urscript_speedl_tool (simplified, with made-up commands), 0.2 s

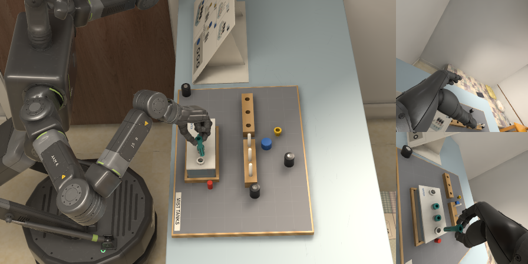R -95 1450 1158, 22 95 -24, 76 -1 65, 14, tips 14 30 124, 24 59 126, 7 58 125, -10 43 56, -22 42 51. L -23 1222 1635, 22 24 -94, -97 -5 -24, 96, tips 15 12 123, 21 -106 124, 4 -106 125, -13 -107 122, -28 -104 102. Base. Camera 1637, -5 77 63, 100 7 0

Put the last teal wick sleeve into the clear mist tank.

right: speedl(in_tool([-0.001, -0.018, 0.013, 0.00, 0.00, 0.00]), a=5)
right: rq_move(255)
right: set_thumb([-0.001, -0.019, 0.005])
right: set_index([0.001, 0.008, 0.000])
right: set_middle([0.002, 0.010, 0.005])
right: set_ring([0.000, 0.000, 0.000])
right: set_little([0.000, 0.000, 0.000])
left: speedl(in_tool([-0.001, -0.002, 0.001, 0.00, 0.00, 0.00]), a=5)
left: rq_move(0)
left: set_thumb([0.000, 0.000, 0.000])
left: set_index([0.000, 0.000, 0.000])
left: set_middle([0.000, 0.000, 0.000])
left: set_ring([0.000, 0.000, 0.000])
left: set_little([0.000, 0.000, 0.000])
set_base([0.000, 0.000, 0.00])
